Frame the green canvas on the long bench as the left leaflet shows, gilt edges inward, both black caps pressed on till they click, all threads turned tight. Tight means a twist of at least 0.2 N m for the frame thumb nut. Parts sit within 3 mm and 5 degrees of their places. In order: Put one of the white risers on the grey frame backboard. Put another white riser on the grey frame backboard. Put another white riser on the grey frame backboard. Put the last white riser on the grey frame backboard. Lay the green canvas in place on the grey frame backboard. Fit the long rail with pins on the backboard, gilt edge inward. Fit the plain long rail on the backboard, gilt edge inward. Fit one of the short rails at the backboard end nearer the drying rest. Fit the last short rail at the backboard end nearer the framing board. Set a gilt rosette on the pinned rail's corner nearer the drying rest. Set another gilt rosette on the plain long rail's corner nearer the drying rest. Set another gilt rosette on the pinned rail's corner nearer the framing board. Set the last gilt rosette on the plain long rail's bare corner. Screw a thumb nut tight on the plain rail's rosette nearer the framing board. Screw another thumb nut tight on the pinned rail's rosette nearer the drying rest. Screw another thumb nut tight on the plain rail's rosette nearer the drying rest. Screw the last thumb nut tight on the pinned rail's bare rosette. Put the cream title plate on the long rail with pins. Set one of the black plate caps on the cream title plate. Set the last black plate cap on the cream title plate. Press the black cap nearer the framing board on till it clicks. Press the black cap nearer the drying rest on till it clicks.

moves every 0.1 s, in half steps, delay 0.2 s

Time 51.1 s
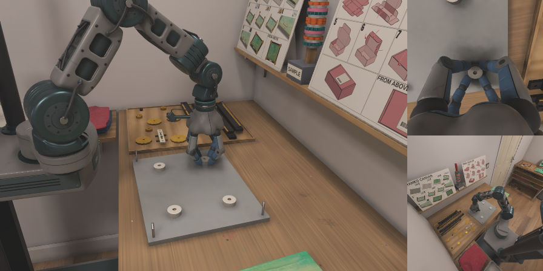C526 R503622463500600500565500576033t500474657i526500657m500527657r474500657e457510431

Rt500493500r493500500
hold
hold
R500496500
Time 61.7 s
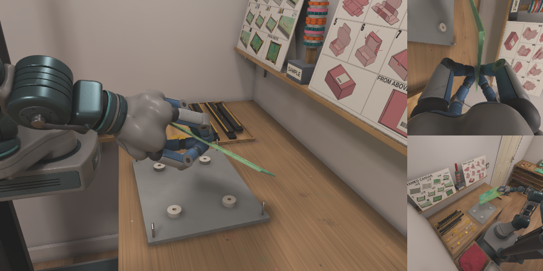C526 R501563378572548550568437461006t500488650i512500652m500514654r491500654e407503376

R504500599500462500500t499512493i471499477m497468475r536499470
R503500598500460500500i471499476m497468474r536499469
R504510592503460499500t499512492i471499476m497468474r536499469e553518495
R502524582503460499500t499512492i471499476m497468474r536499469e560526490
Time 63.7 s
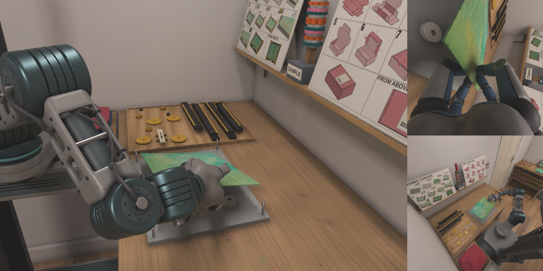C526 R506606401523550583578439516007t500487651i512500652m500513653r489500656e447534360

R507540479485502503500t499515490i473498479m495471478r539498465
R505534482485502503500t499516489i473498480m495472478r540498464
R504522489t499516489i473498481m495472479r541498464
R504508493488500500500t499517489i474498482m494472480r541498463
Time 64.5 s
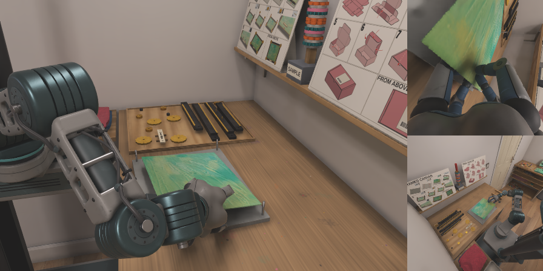C526 R507615397522554581579442517009t500485652i513500651m500513652r487500657e449539358

Rt500500501i500500501m500500501r499500500
R503500499t500498500i502500500m500502500r498500500
Rt500496499i504500500m500504500r497500499
R502498501t500488501i514500502m500514502r485500499
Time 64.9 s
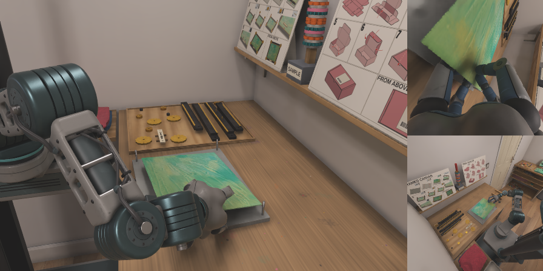C526 R507615397522555580579441518012t500482654i514500652m500514653r484500658e449538359

Rt500472503i529500505m500531504r468500498
Rt500468503i524500505m500529504r472500499
Rt500473501i516500503m500517502r485500499
Rt500483500m500506501r496500500
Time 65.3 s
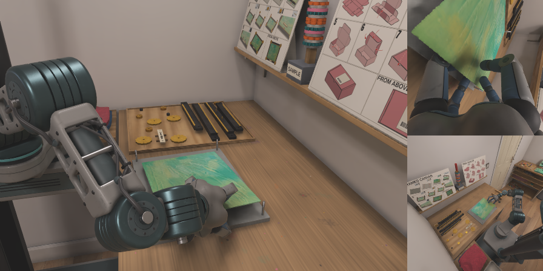C526 R508615397522557579579442520064t500456656i537500656m500538656r459500657e448537360

Rt500492500i503500501r500500501
Rt500495501
Rt500497501i502500500
Rt500499501i501500500
Rt500500501
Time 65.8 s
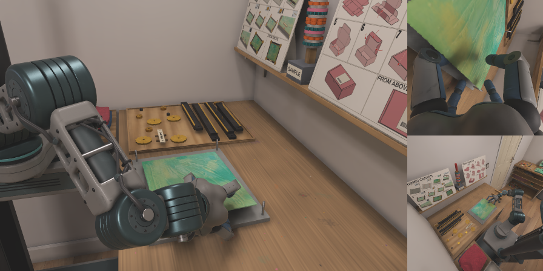C526 R508615397522558579579442520080t500445657i544500657m500545657r455500658e448537360

Rt500501501
Rt500502501
Rt500503501
Rt500504501
Rt500504501
Rt500504500
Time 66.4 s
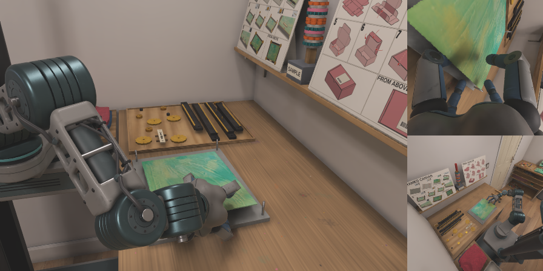C526 R508615397522558579579442520077t500449658i544500657m500545657r455500658e448537360

Rt500503500
Rt500503499
hold
hold
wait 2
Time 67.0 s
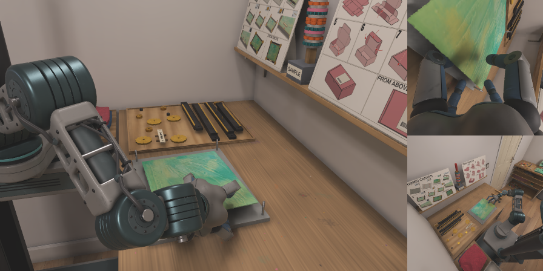C526 R508615397522558579579442520071t500454658i544500657m500545657r455500658e448537360

R505500482t500486500i513500500m500512500r488500500
R511498467499498502500t500470499i525500500m500524500r476500500
R512488466490492501500t500460497i530500500m500530500r470500500
R510480478477484501500t500461495
R503468499457472499500t500464493
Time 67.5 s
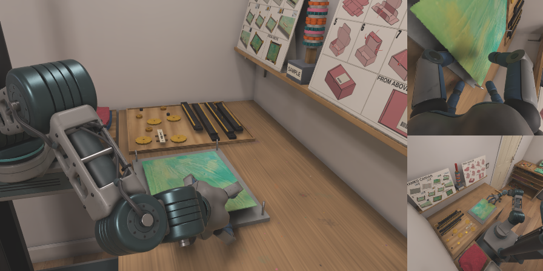C526 R509614393521558579579442521100t500441658i561500658m500560658r439500658e450538358

R496462523444460498500t500472492e490428579
R493476542436452496500t500494498e482436598
R492502546435452498500t500515504
R494524543436456499500t500520506
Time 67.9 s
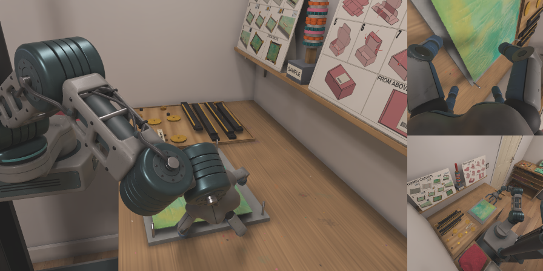C526 R509609393509576564573451548154t500403652i576500658m500576657r423500658e450529367

R494534540444460498500t500515504
R494538527464474498500
R496538511484490500500
R498526499
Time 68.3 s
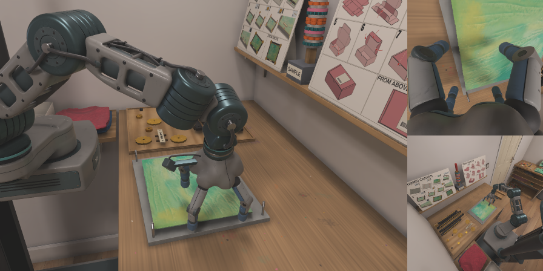C526 R508614401494597524548482586136t500422658i576500658m500576657r423500658e447523390

R500510500
hold
hold
hold
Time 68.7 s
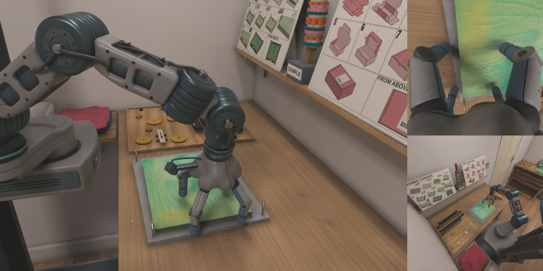C526 R507618401494598520547486587135t500423658i577500658m500577657r423500658e447524391

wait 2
R497498510
R494498519500498500500
R496498523
R500498521
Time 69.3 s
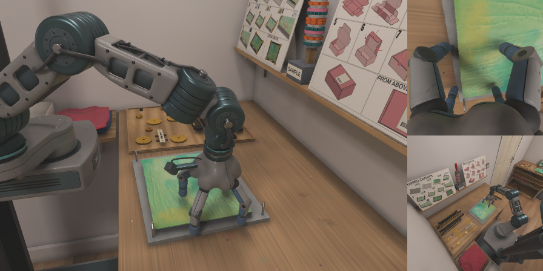C526 R507618403494598520547486587135t500423658i577500658m500577657r423500658e447524392

R503500520
R502500517
R500500512
R501500503
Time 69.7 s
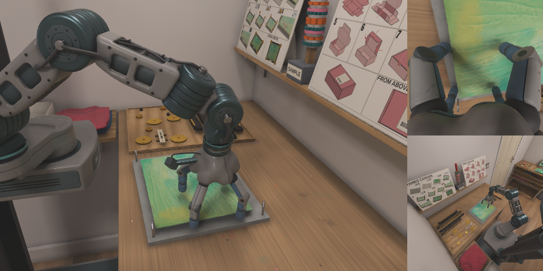C526 R507618407493598520546486588135t500423658i577500658m500577657r422500658e447523394

R504500493
R506500485
R504500489e499508493
Re497506496
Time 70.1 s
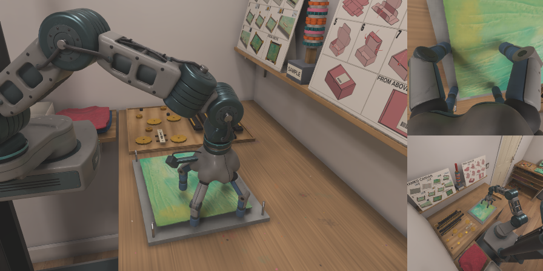C526 R507618407493598519546486588135t500423658i577500658m500577657r422500658e447523394

hold
hold
hold
hold
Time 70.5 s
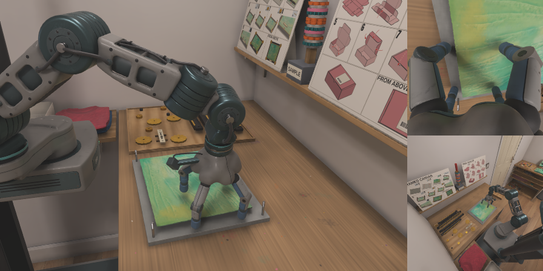C526 R508618406493598520546486588135t500423658i577500658m500577657r422500658e447524393

R498500508
R497500517
R497500514
hold
R502500492
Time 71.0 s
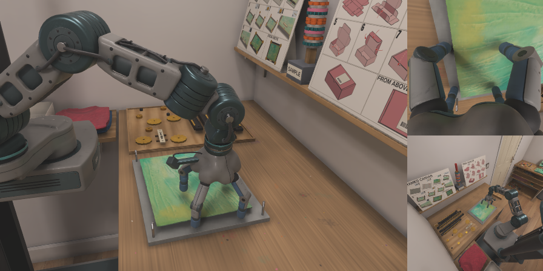C526 R507618408493598520546486588135t500423658i577500658m500577657r422500658e447524394

R506500485
R505500487
hold
hold
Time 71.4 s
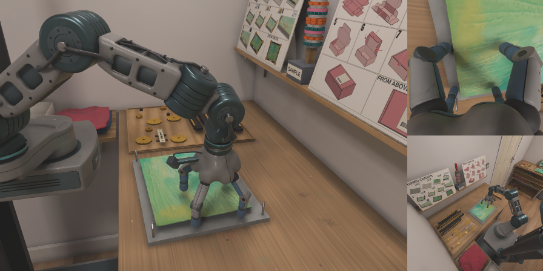C526 R508618406493598520546486588135t500423658i577500658m500577657r422500658e448524393

hold
hold
R499474502
R495448504498500499500
R476438514497500494500
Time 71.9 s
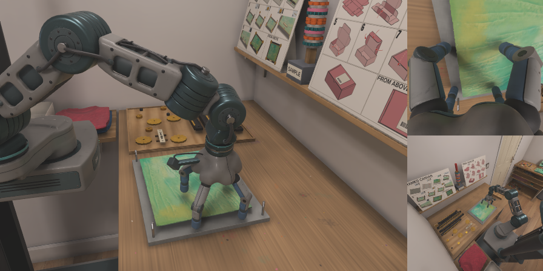C526 R508618406493598520546486588135t500423658i576500658m500576657r422500658e447523393

R450446527496500491500
R427466540494502485500
R416488547491502483500e389456546
R410498550489502482500e389454548
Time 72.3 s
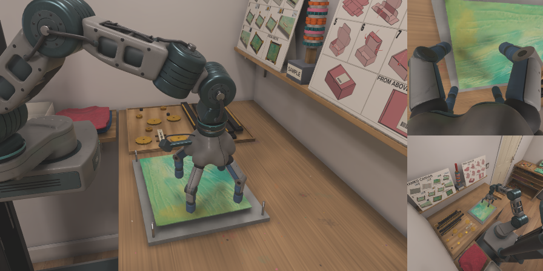C526 R503607409497598518546486588135t500423658i577500658m500577657r422500658e439517396

R411500553490502481500e399446537
R414508551492502482500e416446524
R421518543493502484500e436458512
R439538530494500490500e474478506
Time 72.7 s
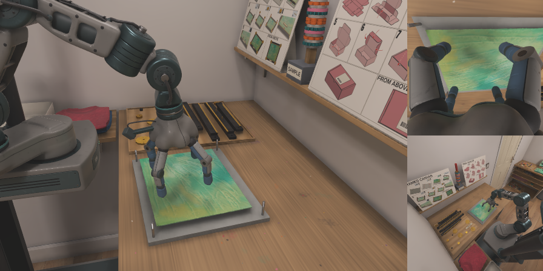C526 R484606421513599510545485588135t500423658i577500658m500577657r422500658e412503406

R462554518496500495500e510494503
R483554509e532502504
R495540504e533502502
R498522499
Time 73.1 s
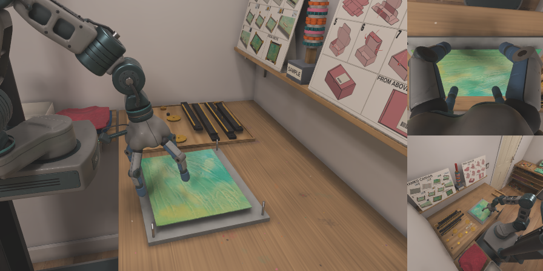C526 R473614426520598506545485588135t500423658i577500658m500577657r422500658e411501407

hold
hold
hold
hold
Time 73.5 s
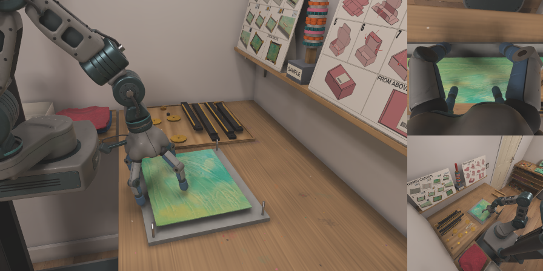C526 R473618426520598506545485588135t500423658i577500658m500577657r422500658e414501407

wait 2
R509500505
R517498507500498500500
R521498507
R518500505
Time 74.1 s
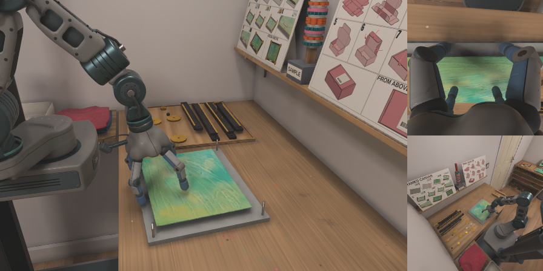C526 R474618427520598506544485588135t500423658i577500658m500577657r422500658e415501407

R510500503
R502500501
R492500498
R485500494
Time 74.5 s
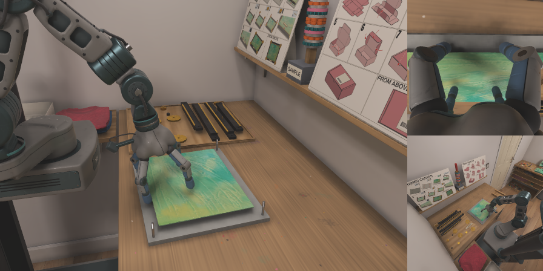C526 R477618428519598506544485589135t500423658i577500658m500577657r422500658e417502408

R489500496
hold
hold
hold
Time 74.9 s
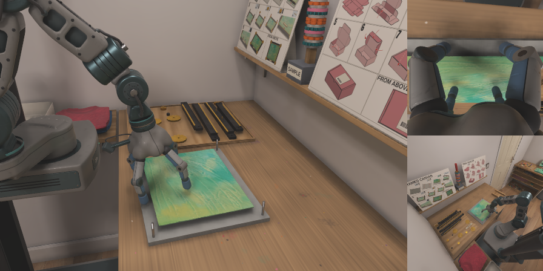C526 R474618427520598506544485589135t500423658i577500658m500577657r422500658e415501407

hold
R508500502
R516500504
R513500505
hold
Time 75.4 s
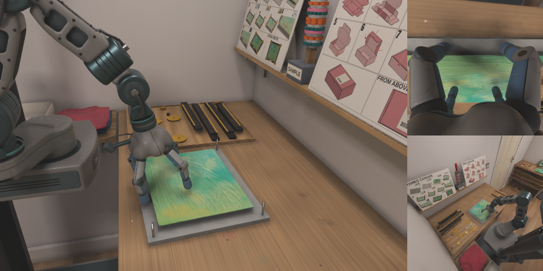C526 R475618428520598506544485589135t500423658i577500658m500577657r422500658e416501407

R492500498
R485500494
hold
hold
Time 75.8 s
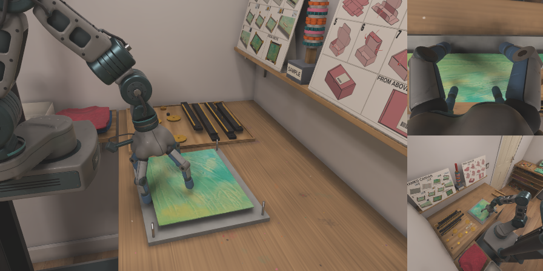C526 R475618427520598506544485589135t500423658i577500658m500577657r422500658e416501407

R500500500
hold
hold
R500472500
R500444500
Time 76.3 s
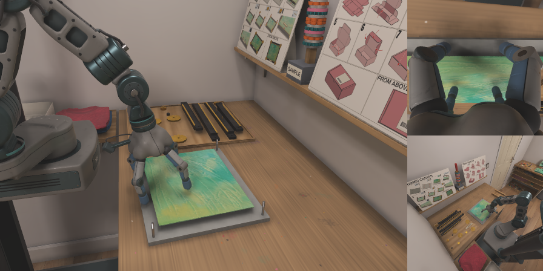C526 R475618427520598506544485589135t500423658i577500658m500577657r422500658e415501407

R498438499
R500452500
R502474501
hold
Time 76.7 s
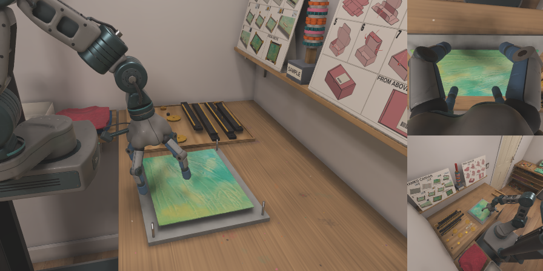C526 R474609427520598506544485589135t500423658i577500658m500577657r422500658e409499405

hold
hold
B504500499
B512500499
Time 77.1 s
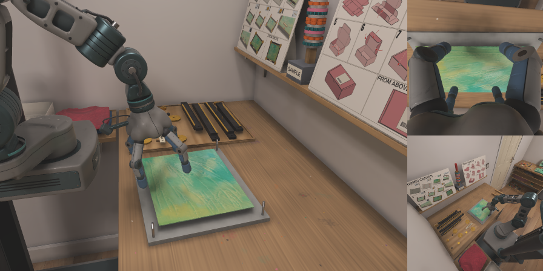C526 R475606427520598506544485589135t500423658i577500658m500577657r422500658e408498404

R502500501 B519500500
B516500500
hold
hold
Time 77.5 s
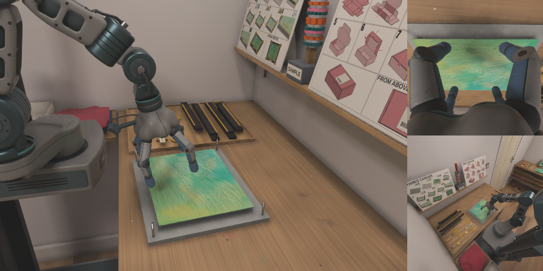C526 R481606429519598506544486589135t500423658i577500658m500577657r422500658e413498406

hold
hold
hold
hold
